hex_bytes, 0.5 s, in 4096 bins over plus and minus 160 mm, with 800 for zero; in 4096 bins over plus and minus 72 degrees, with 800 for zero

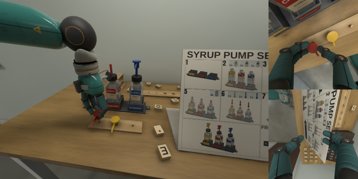R 372 -29 201, -1 100 1, 5 -1 100, 52, tips 0 -35 145, 12 34 147, -12 34 146. L -132 225 245, -3 100 2, 81 3 -58, 22, tips 0 20 144, 12 -19 146, -12 -20 146. Base. Head 7 29. Camera 288, 0 48 88, 100 0 0

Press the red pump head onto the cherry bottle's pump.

80080080080080080095280080080080080080080080080099375F32D800800800F118007D87DA8008267E78008327E8800800800800800
